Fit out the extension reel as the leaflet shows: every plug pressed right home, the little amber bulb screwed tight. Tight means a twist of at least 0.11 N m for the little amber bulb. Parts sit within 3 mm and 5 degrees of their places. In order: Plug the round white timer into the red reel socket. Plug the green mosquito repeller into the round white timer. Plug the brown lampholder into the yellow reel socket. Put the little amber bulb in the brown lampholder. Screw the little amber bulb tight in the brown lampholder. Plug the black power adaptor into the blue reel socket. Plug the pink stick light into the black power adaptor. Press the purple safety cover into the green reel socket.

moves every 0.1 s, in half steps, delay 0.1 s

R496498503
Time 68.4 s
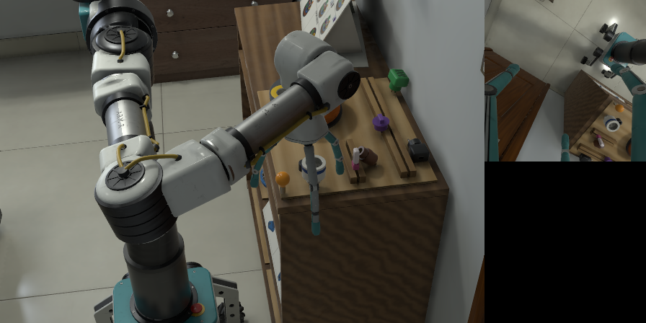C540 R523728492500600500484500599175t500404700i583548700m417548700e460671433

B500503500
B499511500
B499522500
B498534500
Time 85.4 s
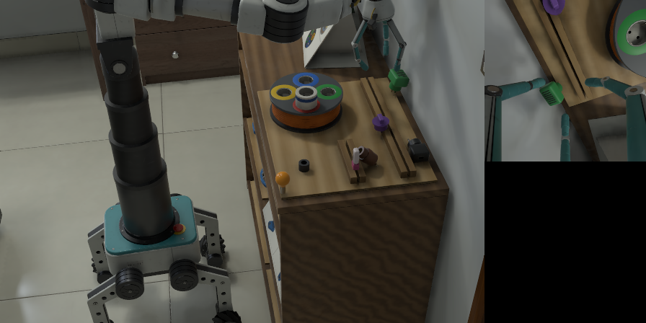C540 R594767661516599502436509576081t500453700i540524699m460523699e519689596

R530530517500500491500
R512516507
hold
hold
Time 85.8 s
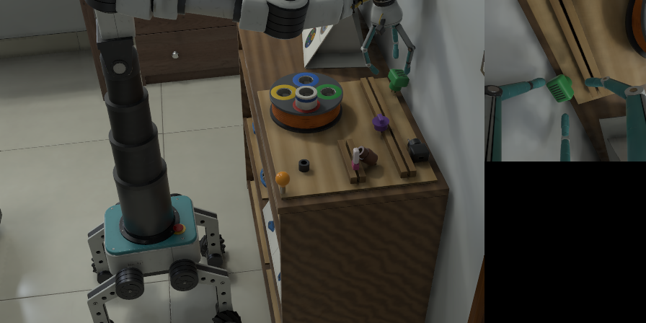C540 R598771663519598503436511576081t500453700i540524699m460523699e519691600

hold
hold
R496514500499502497500
R496530500497502496500
R496540500497502496500
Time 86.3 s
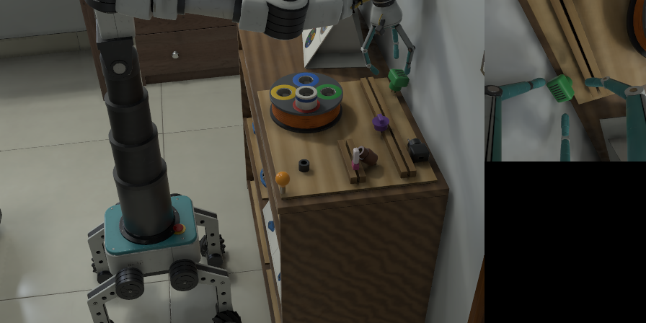C540 R598772663520598502437511577081t500453700i540524699m460523699e519692599

R499536502
R500532500
R500526500
R499516502
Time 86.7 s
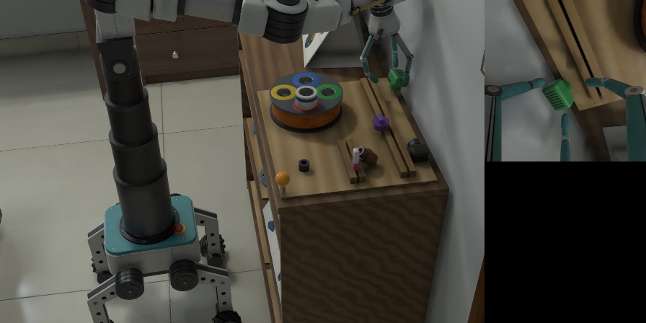C540 R598779662521598501438513577081t500453700i540524699m460523699e518695600

hold
hold
Rt500503500i498498500m502499500
Rt500505500i496497500m504498500
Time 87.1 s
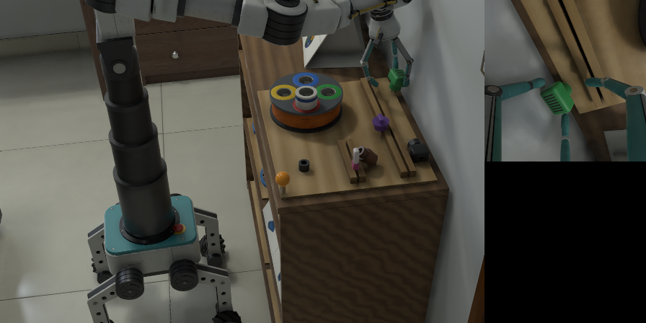C540 R598781663522598501438513577080t500454700i540523699m460523699e518695601

Rt500505500
Rt500505500i496498500m504498500
Rt500505500i496498500m504497500
Rt500505500i496498500m504497500
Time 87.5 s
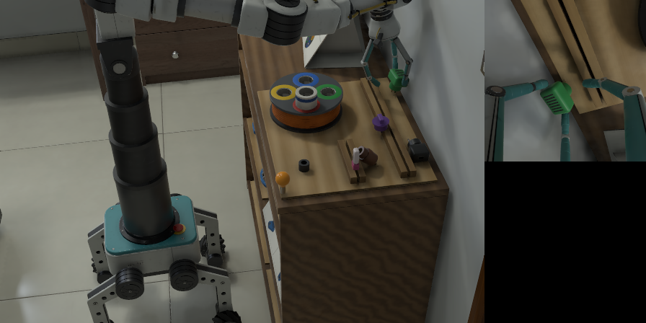C540 R598781663522598501438513577068t500461700i535520699m465520699e518695601

Rt500506500i496498500m504498500
Rt500501500i496498500m501500500
Ri496498500
Ri496497500m500499500
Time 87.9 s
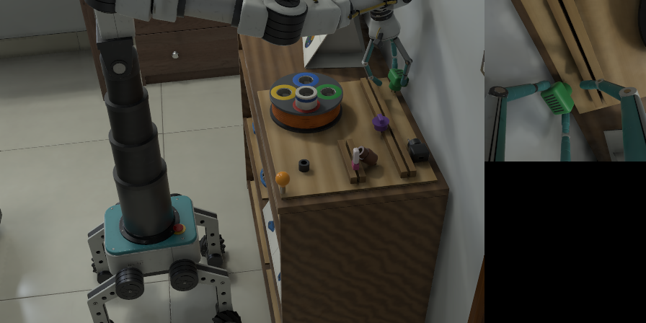C540 R598781663522598501438513577062t500462700i530518700m466520700e518695601

Ri496497500
Ri496497500
Ri495498500
Ri495498500
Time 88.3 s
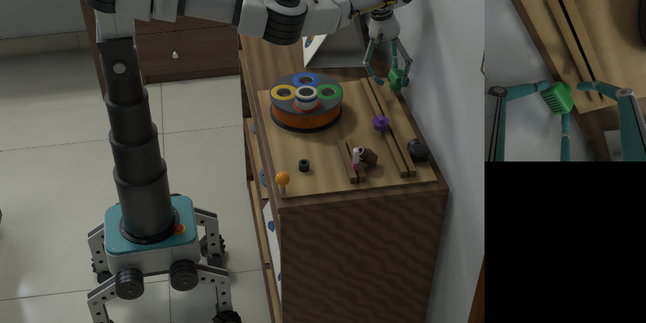C540 R598781663522598501438513577058t500462700i525514700m466520700e518695601

Ri495498500
Ri496497500
Ri496497500
Ri496497500
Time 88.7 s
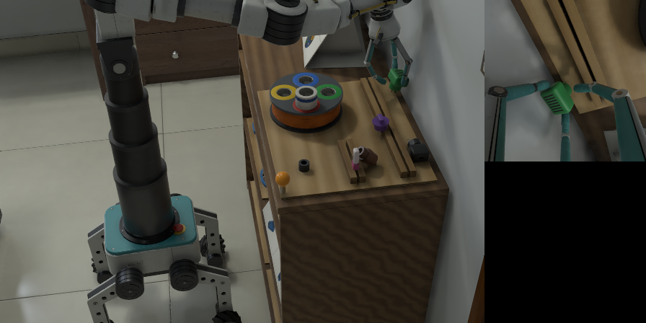C540 R598781663522598501438513577054t500462700i519511699m466520700e518695601

Ri496498500
Ri496498500
Ri496498500
Ri496498500
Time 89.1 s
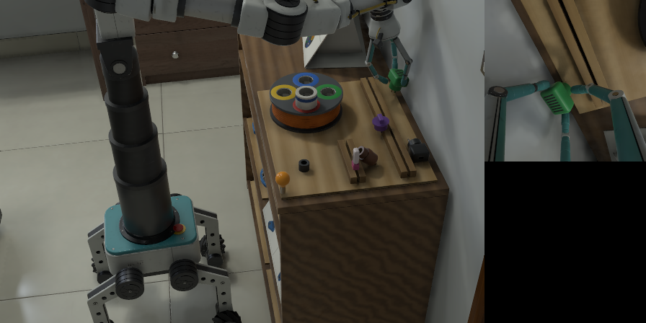C540 R598781663522598501438513577050t500462700i514508699m466520700e518695601

Ri496498500
Ri496498500
Ri496498500
Ri496497500
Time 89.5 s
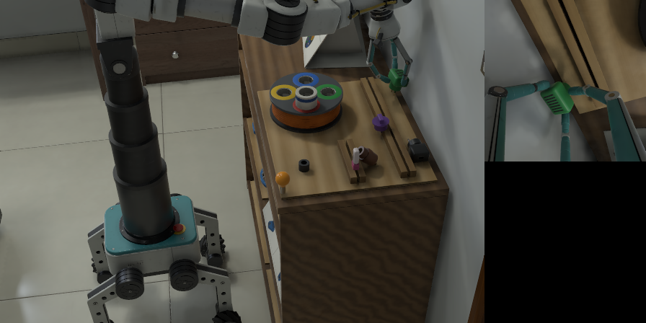C540 R598781663522598501438513577047t500462700i510506699m466520700e518695601

Ri496497500
Rt500502499i499499499
R499498502t500507499i494497498m507496499
Rt500509498i492495496m510494498
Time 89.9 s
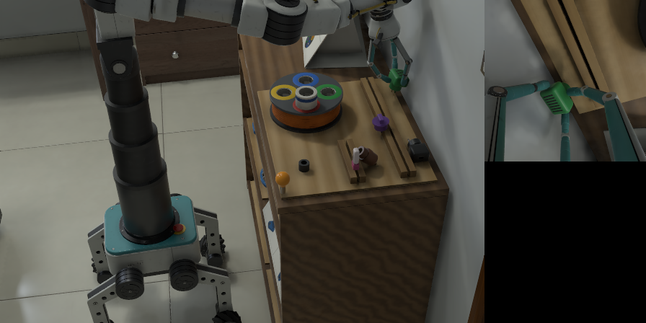C540 R598781663521598501438513577044t500463699i508505699m466520700e518695601

hold
hold
R490480501t500512498i486491494m517489496
R482460499t500520496i477486489m526484493
R466436490501494498500t500523494i475485487m529482491
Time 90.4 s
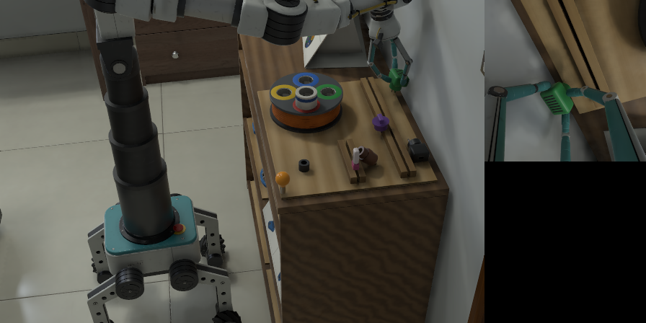C540 R598780663521598501438513577041t500464699i506504699m468520699e518694599

R447426479504488497500m528482491
R426428465505480496500i484490492m527479491e484470390
R407436452506476497500m527477491
R397444447506472494500
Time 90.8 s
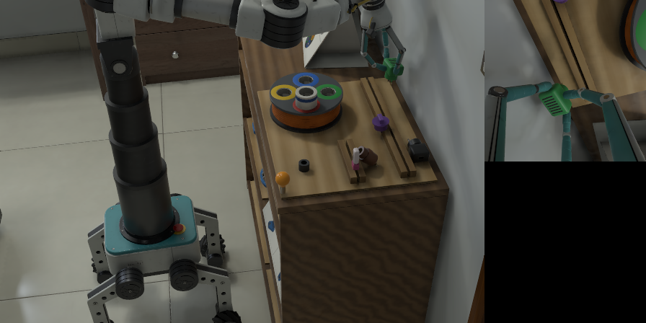C540 R589768659524597505432513572036t500466699i501501697m469521699e516689582

R390450443507472495500
R388454442506472494500i484491492m526476491
R388456442505472496500
R388458442506472494500m525475491
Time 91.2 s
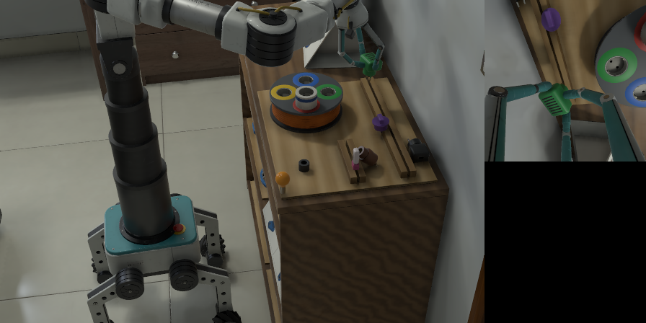C540 R571760649527596513422514561036t500466699i501501697m469520699e507686560

R389460440506472494500
R389464440506472494500
R389466440504472493500
R392472444505472491500i486492493m524476491e402480406
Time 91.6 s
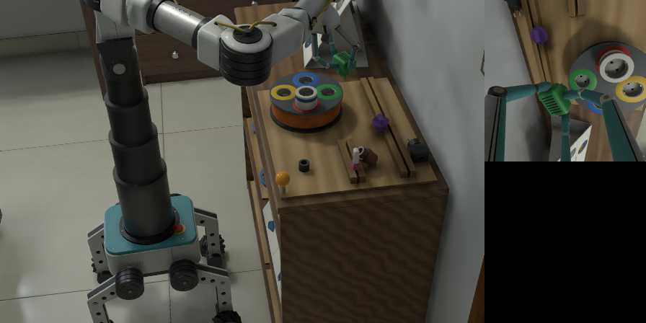C540 R552753639528594521413516547036t500466699i500501697m468519699e493684541

R397480447505474491500e398478413
R414498456504478493500
R435514468503482495500
R461518483t499522495i487493494m525475491
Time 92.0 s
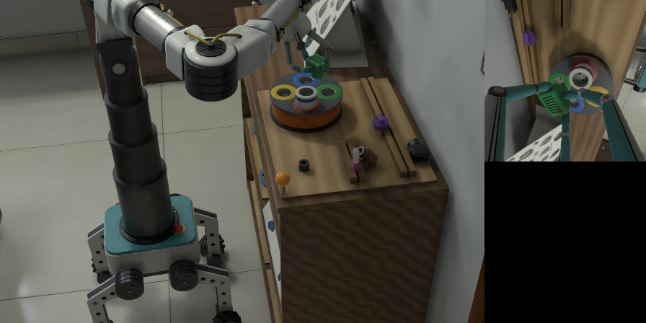C540 R536751630530591527408520535036t500466699i500501696m468519699e477681528

hold
Rt499522495i488493495
R496498503
hold
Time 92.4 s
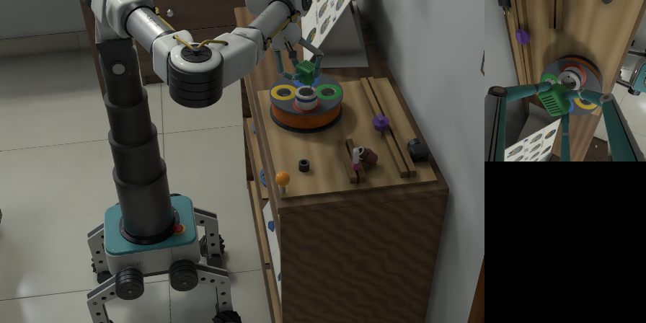C540 R533753628530591529407520532036t500466699i500501697m467519699e475682527

Rt499522495i489494495m525474490
hold
hold
R499498502t499522495i490495496
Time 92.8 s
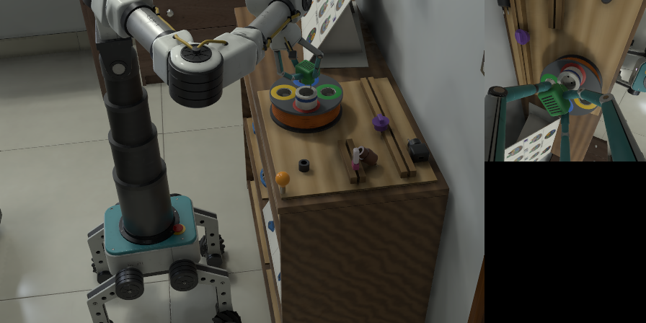C540 R533753628529591529407520532036t500466699i500501697m467519699e475682527

hold
Rt499522495i491495496
R499498502
Rt499522495i492495497
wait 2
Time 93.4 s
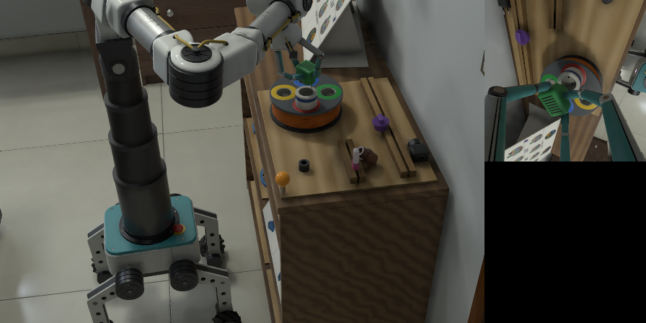C540 R533753628529591529407520532037t500466699i501501697m467519699e475682527

R494502499494500503500
R490504497489500508500
R490502497
hold
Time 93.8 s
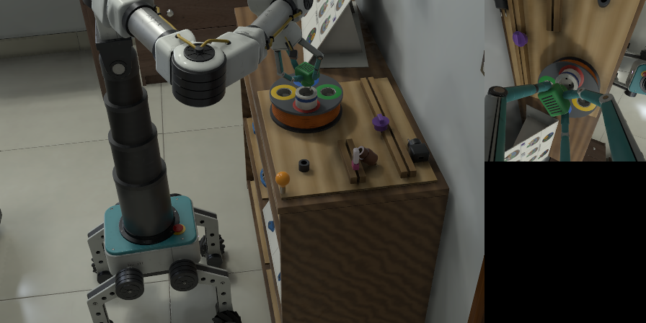C540 R532754627527593525407518531037t500466699i500501698m467519699e477682528

R496498500497500501500
hold
hold
Rt499522495i493495497
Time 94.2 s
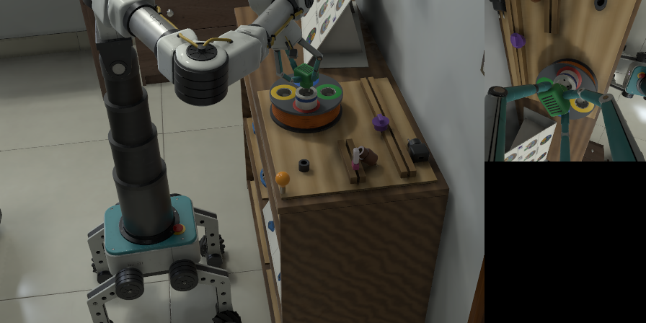C540 R532754627526594524407518531037t500466699i500501698m467519699e478682528

R498498503499500502500
R498502503498500503500
R500508504495500504500
R499510502
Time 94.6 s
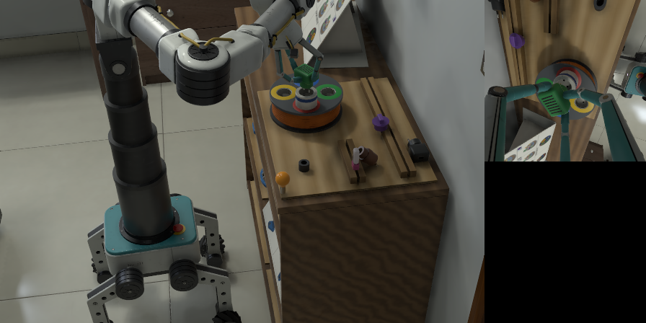C540 R532755627525594523406517530037t500466699i501501698m467519699e479682529

R499512502
R497512501
R496512503
R496512503
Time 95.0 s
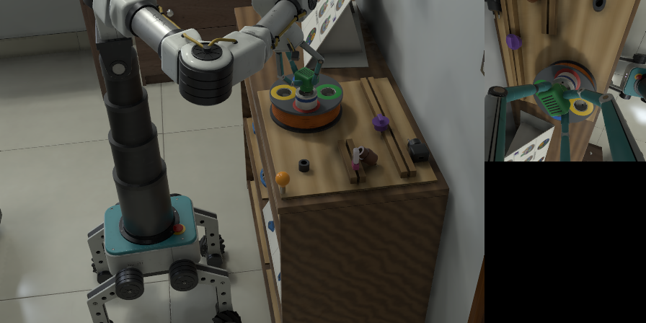C540 R532757627524595522406517530037t500466699i501501698m467519699e480683530

R496512503
R496510503
R498510503
R498510503
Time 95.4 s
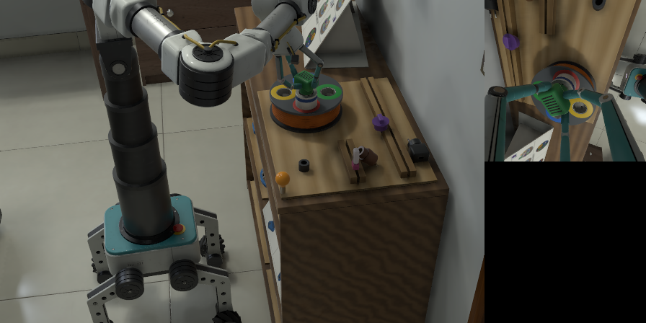C540 R532760627524595522406517530037t500466699i501501698m467519699e480684530

R499510502
hold
R497500501t499522495i494496498
hold
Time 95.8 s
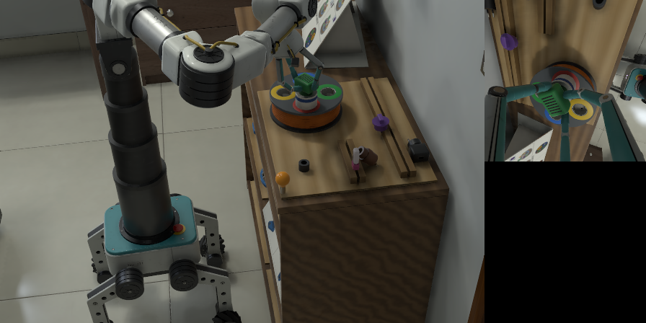C540 R532761627524595522406517530037t500466699i501501698m467519699e480684530

hold
R497500501
R497504501
R496508503
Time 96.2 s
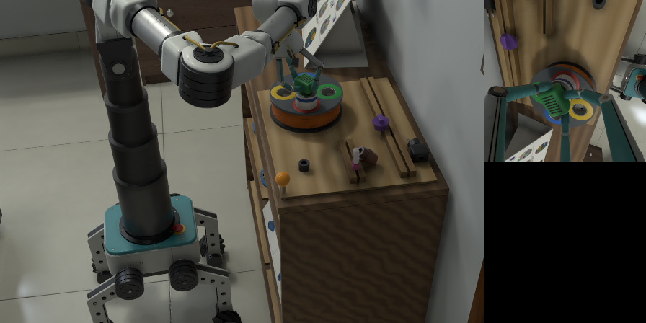C540 R532761627524595522406517530037t500466699i501501698m467519699e480684530

R498510503
R498512503
R499510502
R497510501
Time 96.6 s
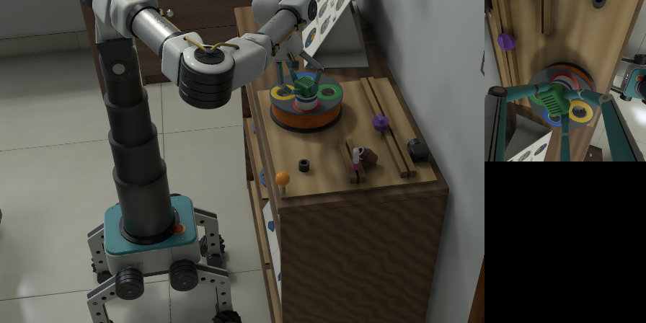C540 R532764627524595522406517530037t500466699i501501698m467519699e480685530

R497512501
R497516501
R497518501
R497522501
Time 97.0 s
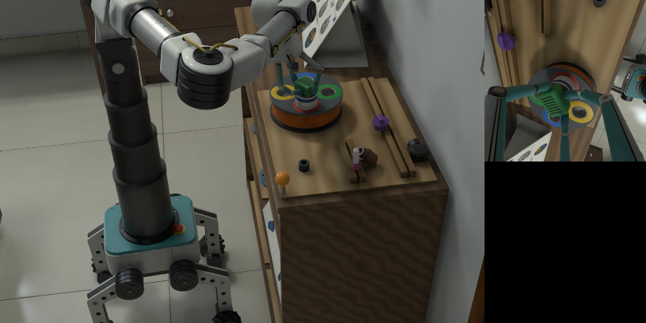C540 R532764627525594523406518530036t500465699i500501697m467518699e479686530

R499498502500500500500
R499498502499500502500i481488489m530484493
hold
R499500502
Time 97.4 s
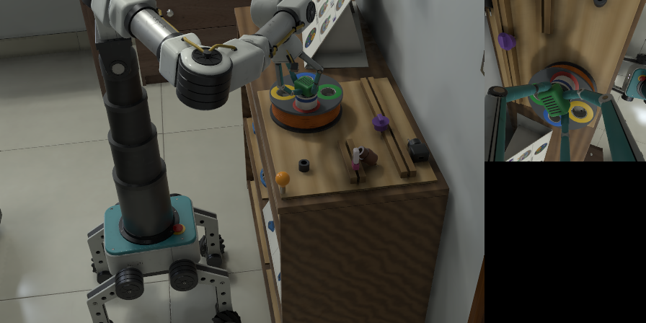C540 R532764627525594523406517530036t500466699i499501697m467520699e479686530

Rm529481492
hold
R499498502500500500500
hold
hold
Rt500521495i482488489m528480491
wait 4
Rt500520495i483489490m526480492
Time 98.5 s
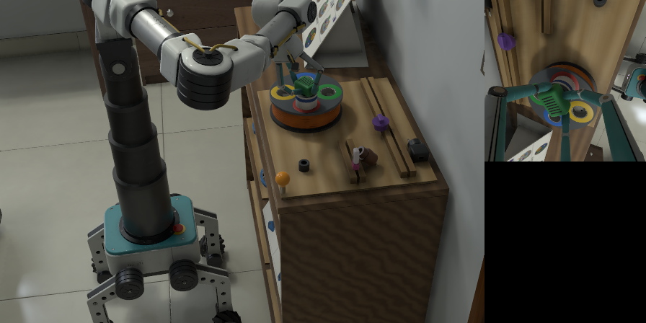C540 R532764627525594523406517530040t500464699i501502698m465521700e479686530

Rt500510498i492495496m513490497
Rt500499500i500500501m500500501
Ri501500500m499500500
Rt500498500i501500500m499500500
Rt500498500i502501499m499500499
R496498503t500497500i503501500m498501500
Rt500491501i516508501m492504500
Rt500486501i525513502m487507500
Ri527515502m490505500
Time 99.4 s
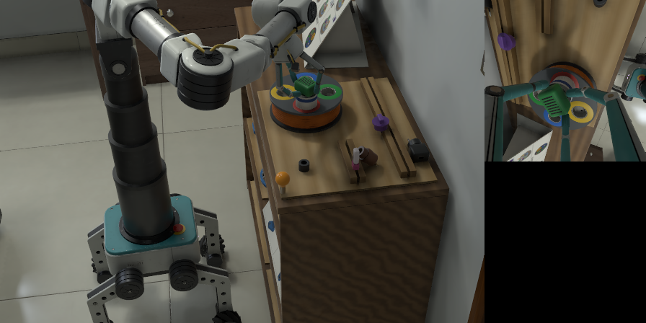C540 R532764627525594523406517530064t500454699i516510698m457525699e479686530

Rt500495500i523513501m496502500
Rt500501500i515508500m502499500
Rt500503500i508504500m503498500
Rt500504500m504497500
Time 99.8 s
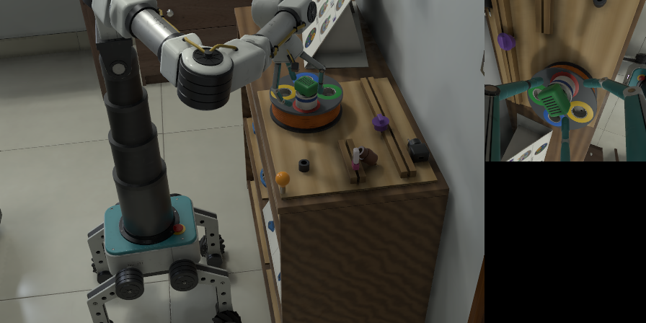C540 R532764627525594523406517530086t500451700i539523699m455527699e479686530

Rm504497500
Rm504498500
hold
hold
R492470498497498501500
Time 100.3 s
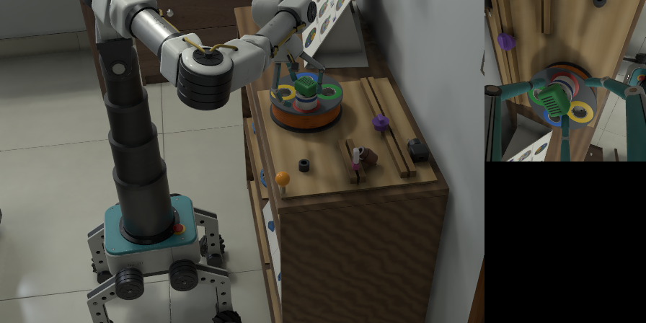C540 R532764627524594523406517530081t500453700i540523699m459524699e479685530

R490446490495492497500
R498440476490480490500
R510454462483466481500t500503500i498499500m502498500
R522476453480456475500t500508500i493496500m507496500
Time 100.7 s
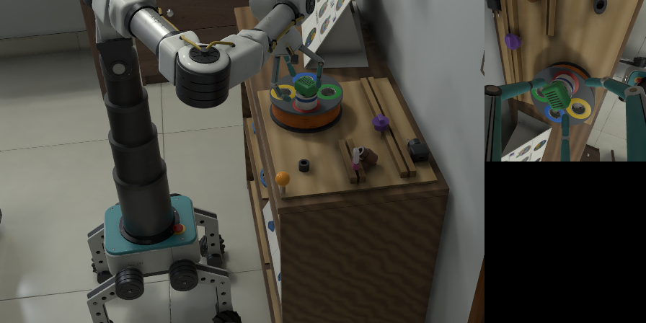C540 R531756624526594521405521523081t500453700i540523699m459524699e476682528

R532494447478452474500t500512500i490494500m510494500
R538506445475452475500t500512500i490494500m510494500
R538514445474452474500t500512500i490494500m510494500
R538516448474452474500t500502500i497499500m503498500
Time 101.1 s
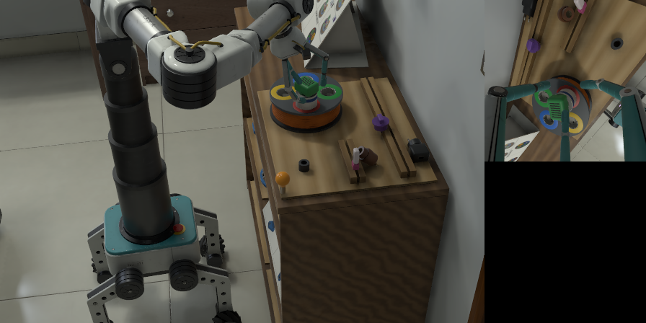C540 R538755614535592517407537492055t500467700i529517700m470517700e470681524

R538518448473454475500t500509498i488493497m512493497
R538518448470454476500t500503500i497498500m503498500
R539522446468454475500t500505499i494496499m506497499
R538522448467454477500t500512497i486492496m514492496
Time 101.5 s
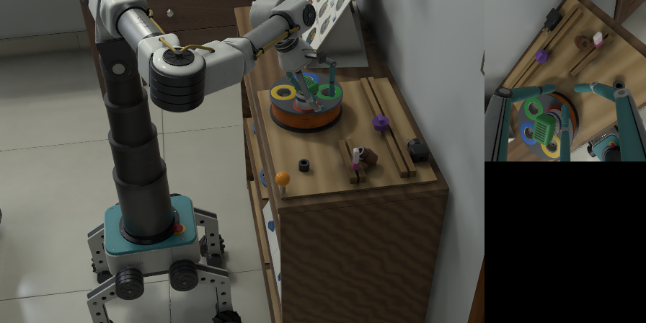C540 R547759603545588513423546456037t500475699i521512699m478512699e466680522

R538524448467456477500t500499501i501501501m499501501
R539524451467456477500t500496502m495503502
R539526451464458478500
R538530453463458479500
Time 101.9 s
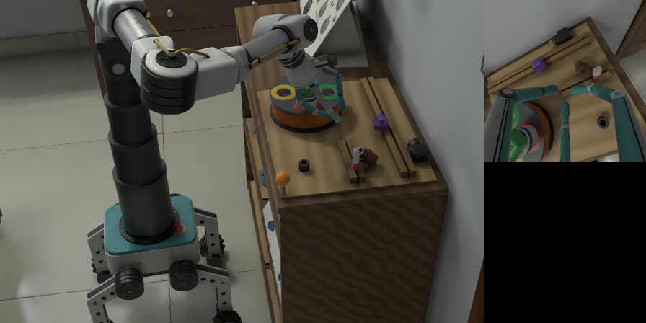C540 R554763595553584509441544432036t500475700i521512699m479512699e462680520

R536534456461458480500
R534542464461460480500
R528546475462462481500
R518534485475474488500
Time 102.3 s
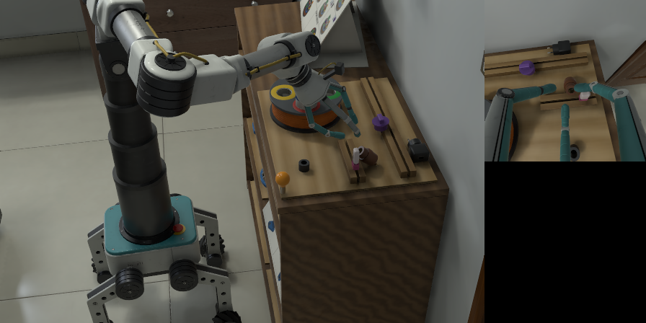C540 R561770587561579505466531411038t500475700i522513700m478513699e463682520

hold
hold
R496498503498500499500
hold
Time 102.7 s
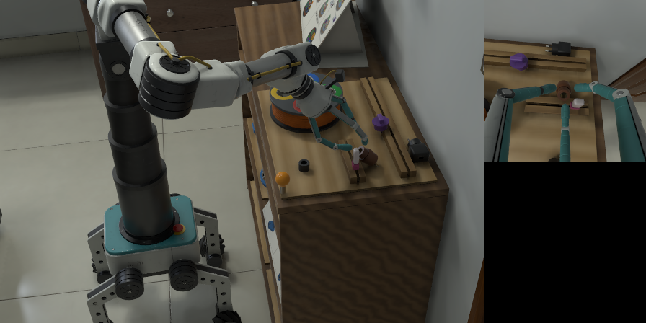C540 R563773585563577503475525406038t500475700i522513700m478513699e463683521

R498498503
hold
R501506503500498500500e503492499
R503522502500494504500e508496502
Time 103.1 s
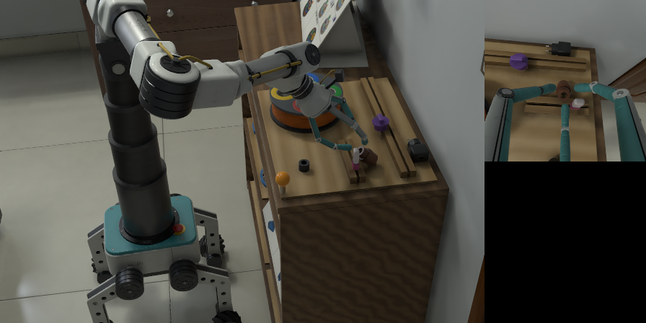C540 R563773586564577503475525406038t500475700i522513700m478513699e464683521

R507534504501492507500e514506508
R508536502
R510532503
R510526503
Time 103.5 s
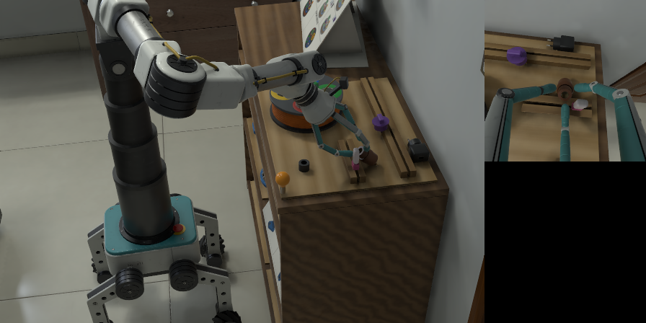C540 R565780586561579506477524406038t500475700i522513700m478513699e466684522

R508520502
R503510502
hold
hold
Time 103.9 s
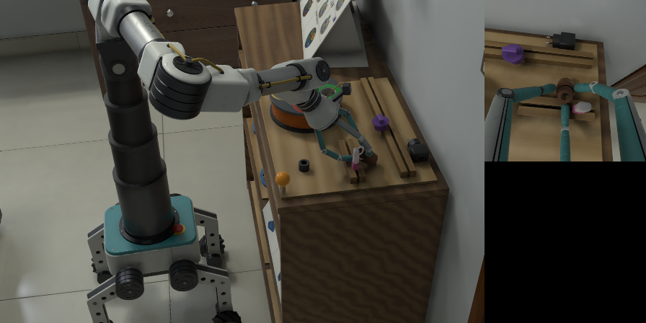C540 R566782586561579506477524406038t500475700i522513700m478513699e468685523

R498498503t500505500i495497500m504498500
hold
Rt500506500i495497500m504498500
Rt500505500i495497500m504498500
Rt500505500i495497500m504498500
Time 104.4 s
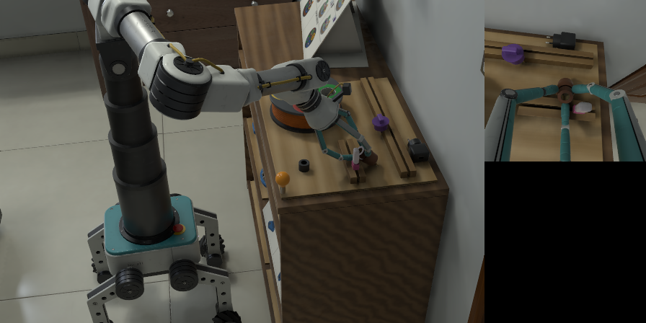C540 R566783586561579506477524406027t500481700i517510700m482511699e468685523

Rt500501499i499500499m504498500
Rt500504499i495497498m503498499
Rt500508497i489494496m508495497
Rt500506499i492495498m505496498
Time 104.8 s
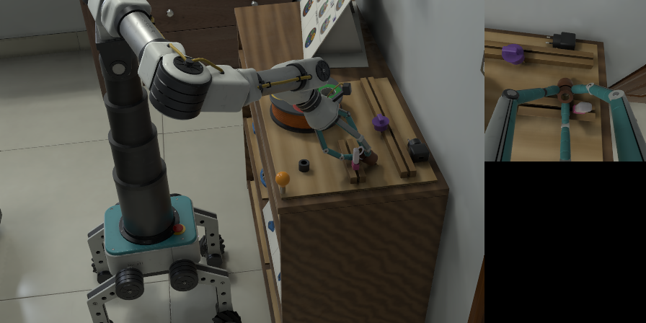C540 R566783586561579506477524406025t500482700i516510700m484510700e468685523

hold
Rt500505499m506497498
hold
hold
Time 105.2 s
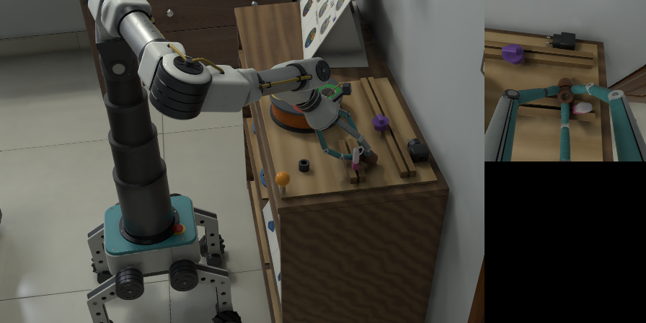C540 R566783586561579506477524406024t500483700i516509700m484509699e468685523

hold
R501478507t500507498i490494497m508496498
R501456514t500512496i484491494m514492495
R487430523t500516494i479488491m519489492
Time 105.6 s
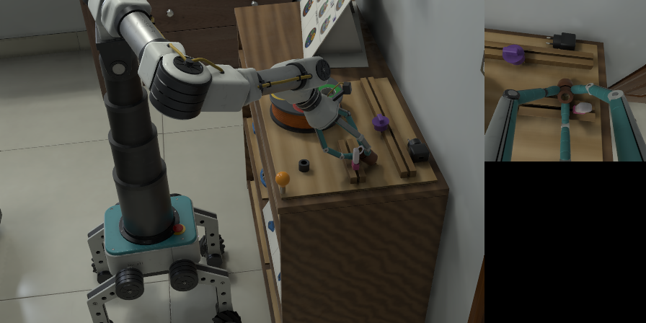C540 R567780587561579506477524406023t500483699i516509700m484509699e468685523

R464418528496498503500m520489492
R438418532490492513500
R422424536485484523500i480487492
R415434544481478530500i478487491m522488491
